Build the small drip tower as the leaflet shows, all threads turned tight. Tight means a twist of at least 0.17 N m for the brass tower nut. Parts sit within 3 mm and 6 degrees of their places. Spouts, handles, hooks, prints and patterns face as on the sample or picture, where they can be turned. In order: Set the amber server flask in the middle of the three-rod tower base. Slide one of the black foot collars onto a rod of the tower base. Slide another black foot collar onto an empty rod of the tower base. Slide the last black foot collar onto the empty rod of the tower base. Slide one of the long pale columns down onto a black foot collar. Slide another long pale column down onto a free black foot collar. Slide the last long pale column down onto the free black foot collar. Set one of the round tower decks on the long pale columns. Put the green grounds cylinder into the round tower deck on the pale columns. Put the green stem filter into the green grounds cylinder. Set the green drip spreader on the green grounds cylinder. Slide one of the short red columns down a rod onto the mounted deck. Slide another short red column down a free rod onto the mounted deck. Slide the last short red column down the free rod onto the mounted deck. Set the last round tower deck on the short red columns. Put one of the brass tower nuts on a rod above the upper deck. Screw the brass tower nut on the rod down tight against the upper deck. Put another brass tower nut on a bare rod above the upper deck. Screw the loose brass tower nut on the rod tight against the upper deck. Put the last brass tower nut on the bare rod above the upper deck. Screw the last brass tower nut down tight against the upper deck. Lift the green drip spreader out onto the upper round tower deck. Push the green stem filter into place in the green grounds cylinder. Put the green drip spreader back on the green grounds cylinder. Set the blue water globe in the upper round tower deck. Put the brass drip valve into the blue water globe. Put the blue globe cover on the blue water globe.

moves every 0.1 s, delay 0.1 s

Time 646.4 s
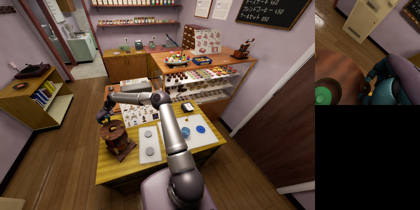C545 R405665368500600500404500472012t515527624i515564625m507543568r491540561l480539555e508590346

R502500499501559500500
R502500499501555500500m500500497r499501497l500501498
R502500499501552500500
R502499500500550500500
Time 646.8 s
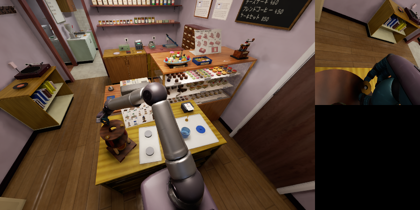C545 R404666368501600500408501538011t514528624i516565625m507543565r490540558l479539553e501568331

R503499500501549500500m500501498r500501499l500501499
R502499500501551500500e434500419
R502499499501552500500
R502499499501557499500t503511498m500501499r500501499l500501499
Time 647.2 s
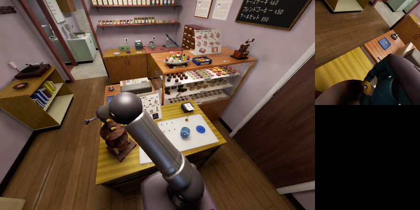C545 R405665369500600499444501583012t515528624i516565625m507544563r490541557l479541552e480559305

R502499499501563499500
R501499499501569499500
R500499499501571499500t501511497i501491497r500501500
R501499498501558499500t500505499i500496499
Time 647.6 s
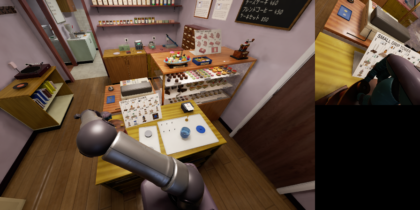C545 R406665369499600499514501599013t516527625i516564625m507545562r490542556l478542551e462569287

R501499498500540499500t501500500i500501500r500499500
R501499498500518499500t501498500i500503500r500499500
R502498498500501500500t501496500i500505500
R502498499500477500500t501496500
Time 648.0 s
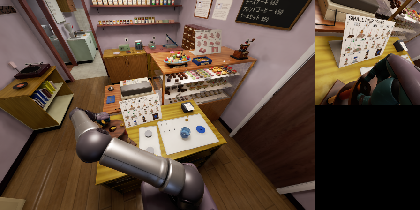C545 R405665369500600500555500583016t515525625i515567625m507545562r490542556l478542551e454583287

R501497499500455500500t500497500i500504500m500499502r500500502l500499501
R501498499500438500500m500499506r500499504
R502499498500431500500l500498505
R502499499500433500500m500500506r500499506l500499504
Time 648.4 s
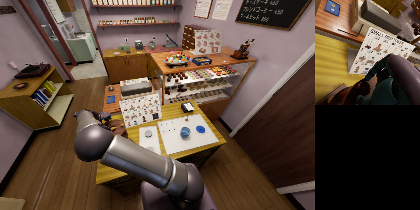C545 R405665369501600499498501600021t516522625i515571625m507544567r491541559l478540553e462569286

R502499498500438500500t499500500m500500506l501498504
R501499499500443501500m500500505r500500504l501500504
R500498498500447501500m499500504l501500504
R500497499500450502500r500500502
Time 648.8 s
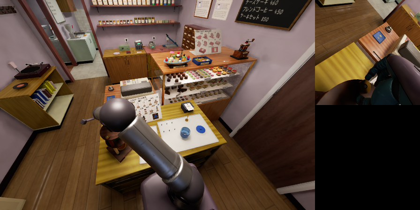C545 R405666369502600499440502580021t515522625i515571625m507544573r491540564l479539557e475560299

R500496499500451502500
R501496500500450502500
R501495501500447502500e560550576
R501495502499443502500t500506500i499496500
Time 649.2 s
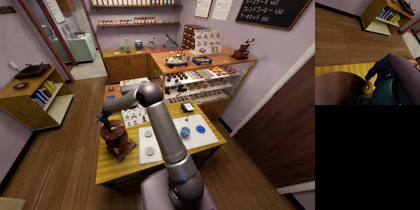C545 R405666368502600500406502535021t515522625i516572625m506544574r491540566l479539560e496564326

R501495502499437502500
R502497502499441502500i500496500
R503499502499455502500t500500499i500495500
R503500501499475501500t499500499i500495500
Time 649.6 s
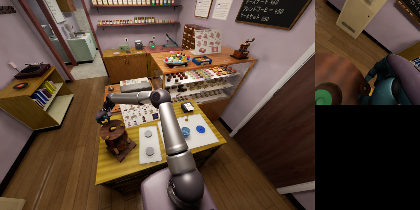C545 R404665368501600501405501468015t516525625i515568625m506544574r491540566l479539560e507585344

R502499499499494501500i500495500
R502499499499515500500t500503500i500497499
R502499500500538500500t501508499i501494498m500500498r499500499l500500498
R502499499500555500500t501513498i501490497m500500497r500500497
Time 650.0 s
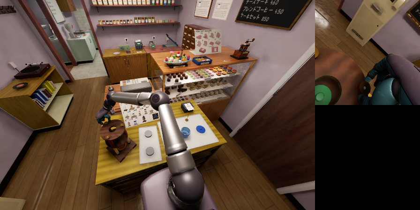C545 R405665368500600500407500464014t515525624i515565626m506544574r491540566l479539560e507591346

R502500499500560500500l501500497
R502500499500558501500i501489497m500500497r500500497
R502500499500554501500t502511497m500500497r500500497l501501498
R502499500501551501500m500500497l500500498
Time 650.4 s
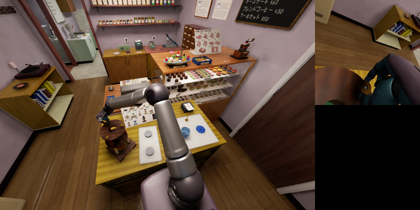C545 R404665368501600499407501537012t514528624i515565625m506544570r490540562l479540556e498566329

R502499500501550500500m500500497r500500497l500500498e434474419
R502499500501550500500
R502499500501551500500t502510498m500500497r500501497l500500498
R502498500501554499500
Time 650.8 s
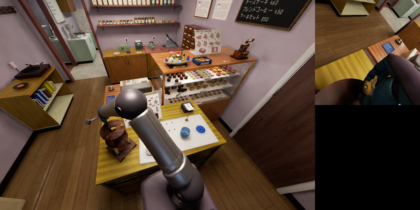C545 R405666369500600499442501582012t515528624i515565625m506544567r490540559l479540554e478560303

R501498499501560499500m500500497l500501498
R501498499501566499500m500500497r499501498
R501498499502569499500
R501498498501567499500t499508498i501492498m500501499r500501499
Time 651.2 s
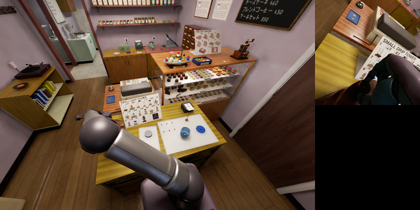C545 R405665369500600499502501600012t516527624i515565625m506544563r490541557l479540552e464567288

R501499498501551499500t500503500i500498500m500500501r500500501
R501499498500532499500t501499500i500502500r501499501
R502498498500510500500t502497500i500504500
R502498499500492500500t501496500i500505500m500500501
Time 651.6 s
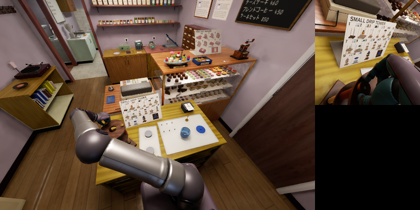C545 R406665369500600500555500584014t515526625i515566625m506544564r491541557l479541552e454582286

R501498499500468500500
R501498499500448500500m500500503r500500502l500499502
R502498499500435500500m500500506l501498503
R502498499500431500500i500501500m500500506r499500505l500499505
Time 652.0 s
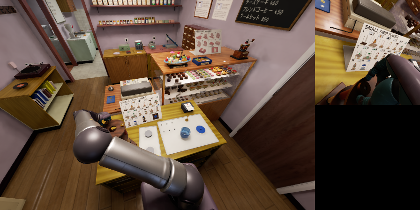C545 R405665369500600500520500598020t516522625i515571626m506544566r491541558l479540553e457576284

R502499499500435500500t499500500m500500502
R501499499500440501500m500500502l500500502
R501499498500445501500m500500502r500500502l500500502
R501498499500448501500r500500502
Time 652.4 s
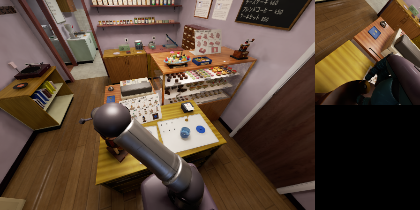C545 R405666369502600499448502586020t515522625i515572626m506544570r490541563l479539557e472562296

R501497499500450502500m500500502r500500502l500500502
R500496500500451502500m500500502r500500502
R500495500500449502500m500500502r500500502
R500495501500446502500m500500502
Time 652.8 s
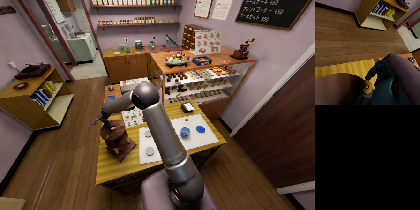C545 R405666368502600500407502536020t515522625i515572626m506543573r490540565l478539559e498566328

R501495502499441502500
R502496503499437502500
R503497502499446502500
R504499501499461502500
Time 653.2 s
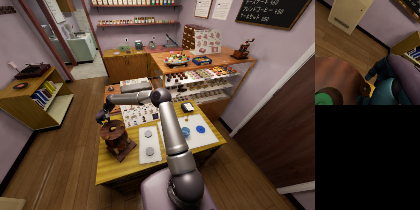C545 R404665368501600501403501476020t515522625i515572626m506543574r490540566l478539559e507583343

R504500500499480501500
hold
hold
hold
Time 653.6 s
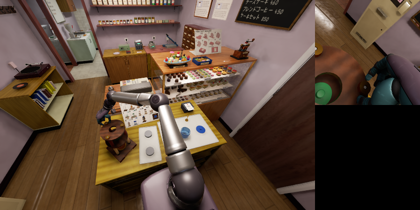C545 R405665368500600500412500453020t515522625i515572626m506543574r490540566l478539559e506593347

hold
R500500499
R499500499t500506500i500494500
hold
Rt500506500i500494500
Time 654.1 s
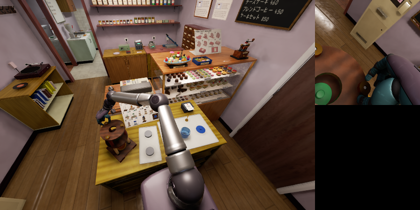C545 R404666368500600500412500453017t515525625i515569626m506543574r490540566l478539559e506594347

Rt500501500i500494500
Ri500494500
R501499499500499500500t500504499i500497499
Rt501509498i501494498m500500499r500500499
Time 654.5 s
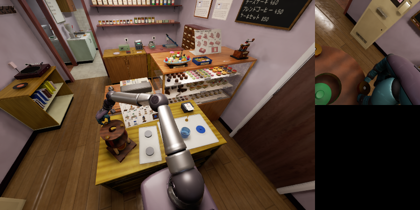C545 R404665368500600500412500453014t515525625i515564626m506543574r490540566l478539559e505594347

Rt501514497i502491497m500500497r500500497l501500497
R502499500500502500500t501515496i502489496
R502499499500510500500m500500497r500500497
R502499499500522500500i501489497m500500497r500500497l501501497
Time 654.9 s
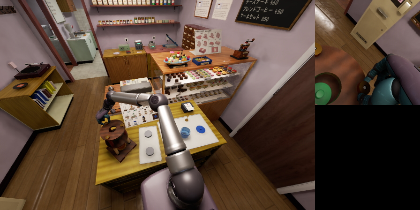C545 R404666368500600500412500453012t515527625i516564625m506543572r490540563l479539557e505594347

R501499499500540500500t501513497m500500497
R501499498500555500500m500500497r500500497
R501500498500559500500m500500497r500500497l500500498
R501500498501557501500
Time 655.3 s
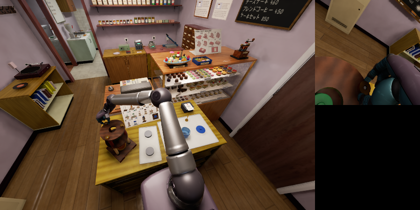C545 R404666368501600500400501507012t514527625i515564625m507544568r490540560l479540554e506576339

R501500499501553501500m500500497r500501497l500500498
R501500499501551500500
R501499500500549500500m500500497l500501499
R501499500501549500500e433492418
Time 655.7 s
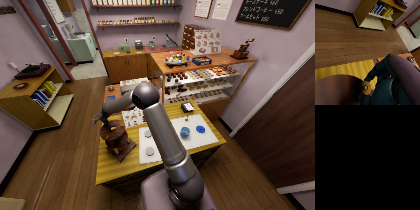C545 R404666368500600499418501557012t513527624i515564625m507544565r490541557l479540552e493563322

R501499499501552500500t504513497m500501498r499501499l500501499
R501499499501556499500
R501498499501562499500
R500499499501567499500
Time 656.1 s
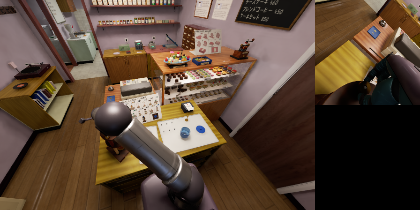C545 R405666369500600498465501594012t515527625i515564625m507545563r490542556l478541551e472562297

R500499498502570499500
R499499498501570499500t501511497i501491497r500501499l500501500
R500499498501561498500t501505499i501496499
R500499498500546499500t501499500i500501500r500499500l500499500
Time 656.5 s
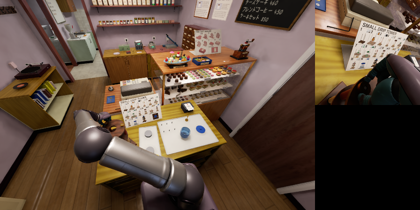C545 R405665370499600500543501590013t514527625i515564625m507545563r490542556l478542551e457577286

R501499497500521499500t502497500i500503500r500499500l500499500
R501498497500496499500t502495500i500505500
R502498497499469499500t501495500i500507500m500499504r500499502l500500502
R501497498500448499500t500498500i500505500m500498507r500499506l501499503
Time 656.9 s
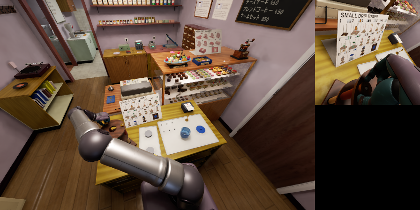C545 R405665369500600500562500579019t515523625i515568625m507545563r490541556l478541551e453587289

R502498499500435500500i500502500m500499509r500499505l501498504
R502499498500430500500l501499505
R502500498500432500500m500501505r500501504
R501500498500435500500r500500504l500500504
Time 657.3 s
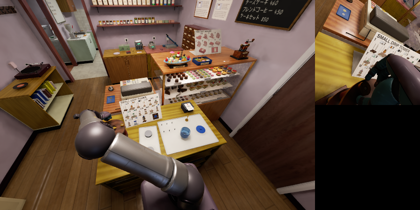C545 R405665369501600499485501599021t515522625i515572625m507543572r490540562l479539557e464567288

R501499499500440501500r500501503l500500502
R501498499500444501500r500500502l500500502
R501497500501449502500
R500496499500450502500
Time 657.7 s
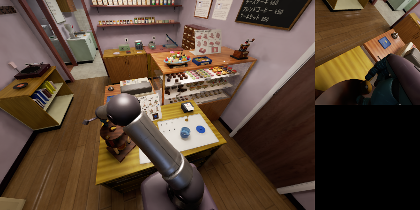C545 R405666368502600499427502568021t515522625i515572625m507544574r490541566l478539559e484560310

R500496499500450502500
R501495501500449501500t500502500i500499500
R501495502500445501500t500506500i500495500
R502496502499439501500
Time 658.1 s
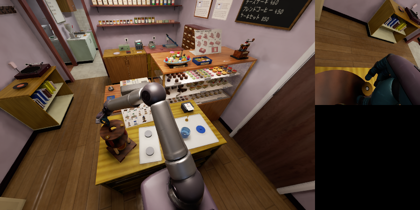C545 R404666368502600501403502524020t515523625i515571625m507544574r490541566l478539560e500567330

R502498502498441502500t500505500i500495500
R503499503498451502500t499500500i500495500
R503500502499473502500t499500499i500495500
R502500500499498501500i500495500
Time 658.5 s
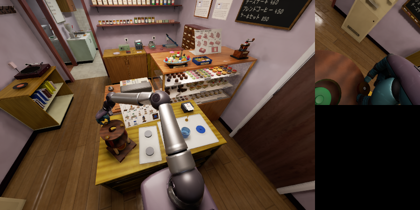C545 R404665368500600501408501462015t516524625i515565626m507544574r490541566l478539560e507589346

R502500499499526500500t499505499i500498499
R502500499500548499500t500510498i501495498m500500499r500500499l501500499
R503500499500559500500t501514497i501491497m500500497r500500497l501500497
R502500499500558500500t503514497i502489497
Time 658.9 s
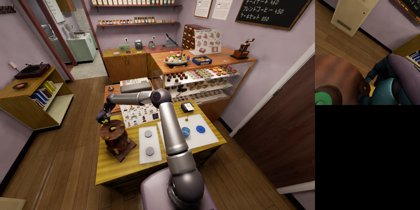C545 R404666368501600500400501491013t514525624i515563625m507544574r490541565l479539559e508585344

R502500499500555501500m500500497r500500497
R502499500500551500500m500500497r500500497l501500498
R502499499501550500500m500500497l501500498
R502499499501549500500t504511498m500500497r500500497l500500498
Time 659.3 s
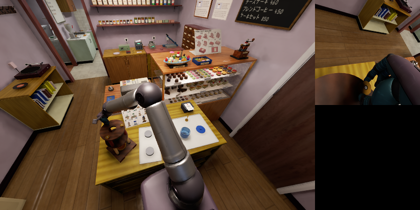C545 R404666368501600499414501552012t514527624i516564625m507544570r490540561l479539556e495564325

R501498499501551500500m500500497r500500497l500500498e433500417
R501498499501555500500
R500498499501560499500m500500497r500501497l500501498
R500498499502565499500
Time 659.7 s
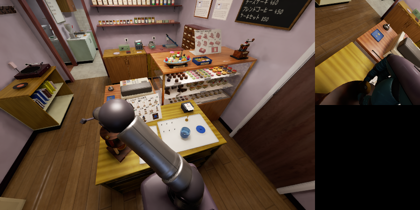C545 R405666369500600498459501591012t515527624i516564625m507544566r490540559l479540554e474561299

R500498498502569499500m500500497l500501498e453549468
R500498498501571499500
R499499498501566499500t502507498i501494498m500500499
R499499497500553499500t501501500i500499500m500500501l500500501
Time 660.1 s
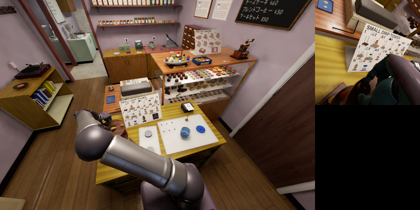C545 R405666370499600499536501593013t515526625i516563625m507544563r490541557l478541552e458575286

R500499497500532499500t501498500i500502500
R501498497500506499500t501496500i500504500
R501498497500479499500t500494500i500506500m500500503r500499502l500500502
R501497498500455500500t500497500i500507500m500500506r500498503
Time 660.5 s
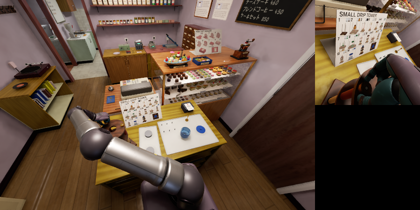C545 R405665369500600500561500579018t515522624i516568625m507544565r490541557l478541553e454585288

R502497498500440500500i500504500m499500506r500499505l501498503
R502498499500432500500t500501500m499500506l501498503
R502499498500430500500m499500504r500500503l501499503
R501500499500433500500m500500502r500500502l500499502
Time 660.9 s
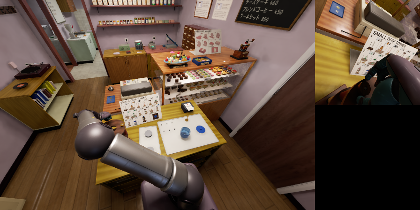C545 R405665369500600499503501600021t515521625i516572626m506544572r490540562l479539556e460572286

R501500499500437501500i499499500m500500502r500500502l500500502
R501499499500443501500r500500502l500500502
R501497499501448501500
R501496499500451501500r500500502l500500501
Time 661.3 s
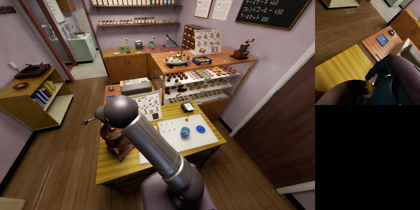C545 R405666369502600499436502577021t515522625i515572626m506543574r491540564l479539558e477560302

R500496499500451501500e566524582
R500496500499450502500e564540580
R501496502499447502500
R502496502499441502500
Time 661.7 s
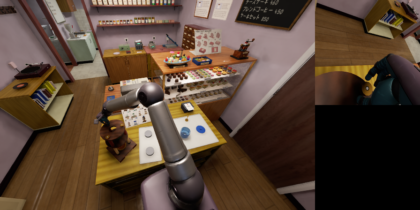C545 R404666368502600500405502530021t515522625i515572626m506543574r491540566l478539559e497566328

R502497503499438502500
R503498502499446502500
R503500502498460502500
R503500500499477501500
